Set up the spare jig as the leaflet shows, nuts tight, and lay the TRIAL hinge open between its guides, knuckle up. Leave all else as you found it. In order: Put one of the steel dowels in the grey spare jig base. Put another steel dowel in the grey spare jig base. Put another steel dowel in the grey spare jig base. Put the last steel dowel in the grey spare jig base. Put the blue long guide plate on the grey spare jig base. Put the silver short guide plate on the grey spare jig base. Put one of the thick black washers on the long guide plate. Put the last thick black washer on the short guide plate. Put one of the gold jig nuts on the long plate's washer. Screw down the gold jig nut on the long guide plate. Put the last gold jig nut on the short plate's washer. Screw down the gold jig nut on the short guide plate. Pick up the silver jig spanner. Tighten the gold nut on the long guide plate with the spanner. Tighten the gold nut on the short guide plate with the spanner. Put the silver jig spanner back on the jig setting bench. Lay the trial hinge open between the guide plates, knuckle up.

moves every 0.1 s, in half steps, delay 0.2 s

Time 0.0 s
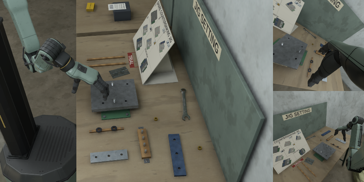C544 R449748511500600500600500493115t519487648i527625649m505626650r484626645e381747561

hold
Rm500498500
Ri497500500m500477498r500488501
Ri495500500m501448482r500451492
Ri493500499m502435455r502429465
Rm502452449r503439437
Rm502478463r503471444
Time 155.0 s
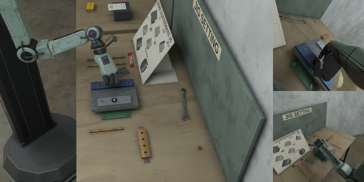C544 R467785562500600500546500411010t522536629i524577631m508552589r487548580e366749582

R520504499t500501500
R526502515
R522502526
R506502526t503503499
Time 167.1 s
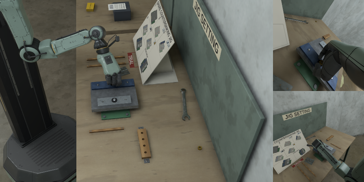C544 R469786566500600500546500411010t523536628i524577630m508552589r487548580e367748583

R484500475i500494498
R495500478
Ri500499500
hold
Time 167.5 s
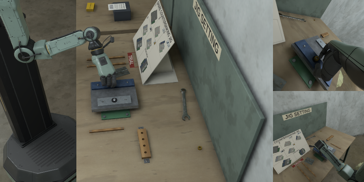C544 R463786562500600500546500411010t522536628i523577630m508552589r487548580e362749582

hold
R502500499i500501500
R514498491
R525498489
R531500500
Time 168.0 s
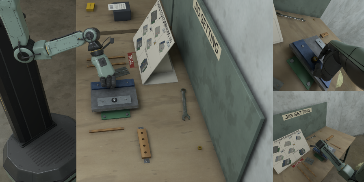C544 R464786561500600500546500411010t522536628i523577630m508552589r487548580e363749582

R530500511
R527500522t505502499
R518500527t506502498
R495502522t504502499
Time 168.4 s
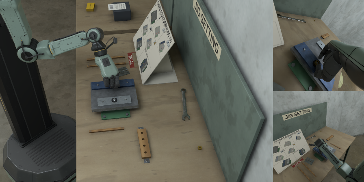C544 R469786562500600500547500411012t519534630i523577630m508552589r487548580e368748583

R477502517t501500500
R467500501t499500500
R467500489
R475500479t499500500i500495499
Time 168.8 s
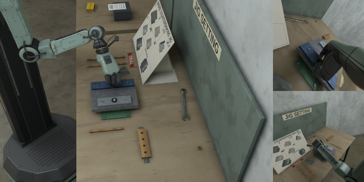C544 R468786566500600500546499411011t524536628i523580631m508552589r487548580e365749583

R491500474i500495499
R508500475
R523500483i500500499
R531500497i500501500
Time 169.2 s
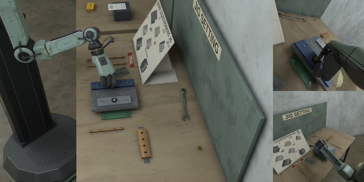C544 R464786561500600500546500411010t523536628i523576631m508552589r487548580e363749582

R533500511
R527500522
R518502527t505503498
R495504522
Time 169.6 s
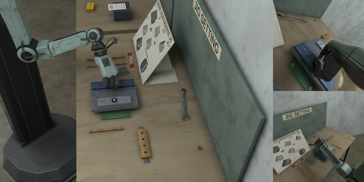C544 R468786561500600500547500411012t519534630i523577630m508552589r487548580e367748583

R474500516t500501500
R466498503t499500501
R467500489t499499501
R476502478i500495498
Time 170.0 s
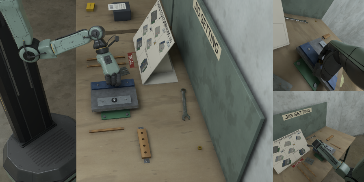C544 R468786566500600500546499411011t523536628i523581632m508552589r487548580e365749583

R491502474
R509500477
R524500482
R531500497i500501500
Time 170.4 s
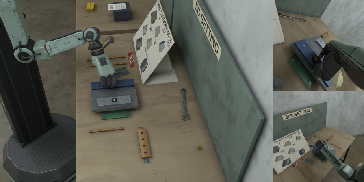C544 R464786561500600500546500411010t522535629i523577630m508552589r487548580e363749582

R532500513
R525500523t504503499
R515500527t505504498
R495502522t503503498
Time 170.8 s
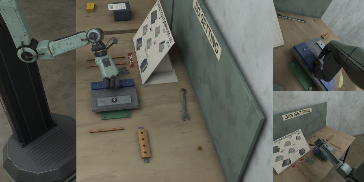C544 R468786561499600500546500411013t518533630i523577630m508552589r487548580e367748583

R477500517t500501499
R466498503t499500500
R467500489t499499501
R476502478i500495499
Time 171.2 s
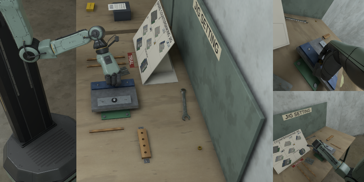C544 R468786566500600500546499411011t523537628i523581631m508552589r487548580e365749583

R491500474i501495499
R509500477i500497500
R524500482i500499500
R531500497i500501500
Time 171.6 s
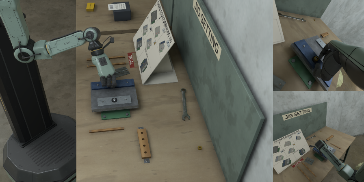C544 R464786562500600500546500411010t522535629i523577630m508552589r487548580e362749582

R532500513i500501500
R525500523
R518500527t505503498
R495502522t503503498
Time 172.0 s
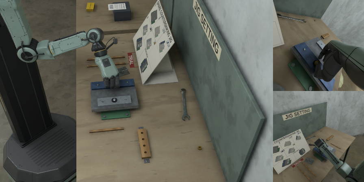C544 R468786561499600500546500411012t518533630i524577630m508552589r487548580e367748583

R476500515t501501499
R466498503t499500500
R467498489t499499501
R476502478i500495498
